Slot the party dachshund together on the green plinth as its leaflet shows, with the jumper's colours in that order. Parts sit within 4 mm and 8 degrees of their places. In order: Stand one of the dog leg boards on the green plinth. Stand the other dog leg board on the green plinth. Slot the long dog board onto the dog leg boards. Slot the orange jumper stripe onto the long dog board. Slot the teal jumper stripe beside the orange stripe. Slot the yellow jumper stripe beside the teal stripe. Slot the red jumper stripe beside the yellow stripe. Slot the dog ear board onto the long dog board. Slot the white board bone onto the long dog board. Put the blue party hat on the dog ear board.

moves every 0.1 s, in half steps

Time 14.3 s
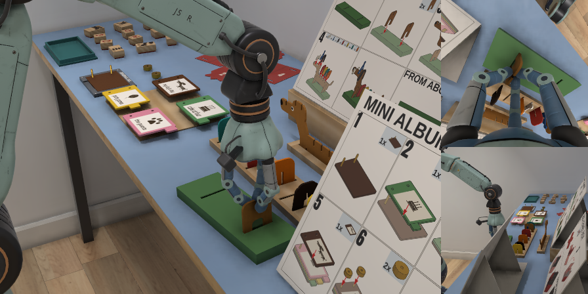C527 R505639471501600499443502582008t500487647i508507646m491507645e436533440

R500478500t500495500i506502500m495502501
R499464502t500499500i504501500m497501501
R498446508
R500436520500502500500
R498444546500504500500m499500500
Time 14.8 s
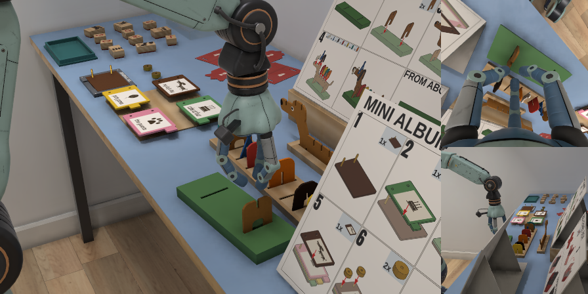C527 R505627473501600499444502583018t500483646i515509646m486509646e432532438

R496460573500504500500
R495474590502504501500
R494486597502506501500
R493496599502506501500
R494500601502506501500
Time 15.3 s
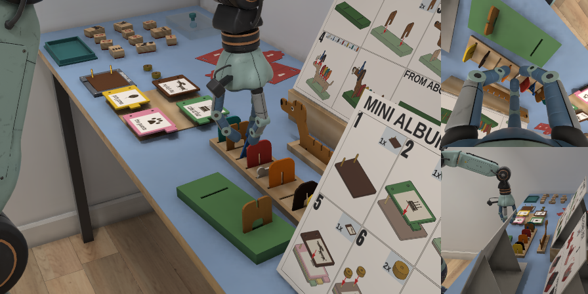C527 R503621497501600499448502585018t500483646i515509646m485509646e438535444

R494504601502506501500
R495508599502506501500
R494510601502506501500
R492512600504506502500
R494516597504504500500
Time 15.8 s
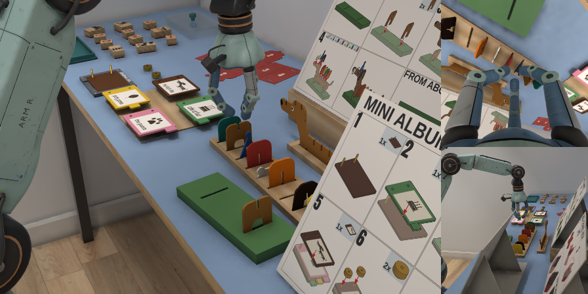C527 R501623525500600499453501588018t500483646i515509646m485509646e447543459

R496520593503504499500
R495526580502504501500
R496532565502504501500
R498534537
R498530513
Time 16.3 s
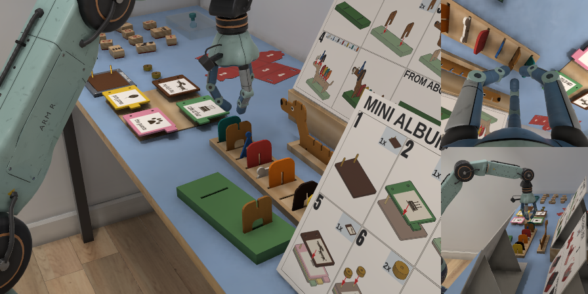C527 R500630544500600499456501590018t500483646i515509646m485509646e452553473

R500518500
hold
R500500500
hold
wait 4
R501512498t500498500i502500500m498501500
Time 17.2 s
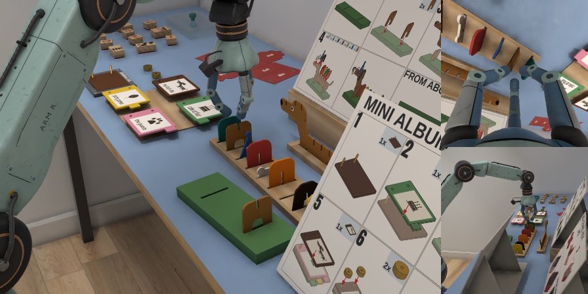C527 R500632544500600500456500590018t500483646i515509646m485509646e452553473

R501526498
R501530498
R501528498
R500522500
R500514500
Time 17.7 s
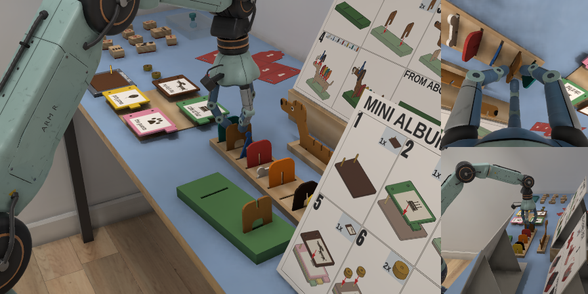C527 R500639543500600500456500590022t500481646i516509646m483510646e453554474

R500508500
hold
R500500500
hold
Rt500505500i496498500m504498500
hold
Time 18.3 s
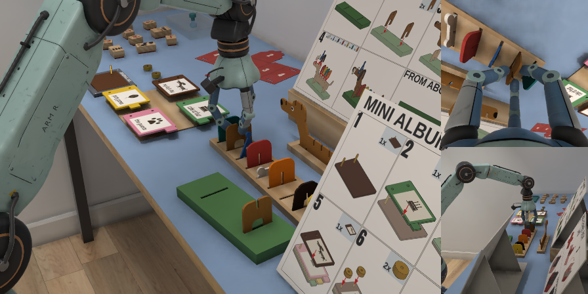C527 R500640543500600500456500590019t500483646i515509647m485509647e453554474

Ri496498500m504497500
Rt500505500i496498500m504497500
Rt500505500i496498500m504497500
Ri496498500m504498500
Rt500501500i496497500m505497500
